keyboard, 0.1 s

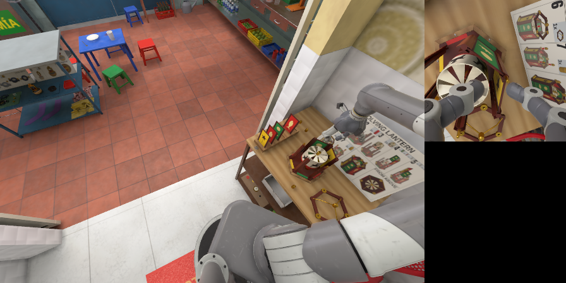R 597 698 436, 9 100 1, 99 -9 9, 27, tips 0 -26 176, 30 117 164, 0 24 178, -30 116 164. Base. Camera 924, 0 86 52, 100 1 0

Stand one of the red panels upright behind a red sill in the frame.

> a11 r1 w18 q3
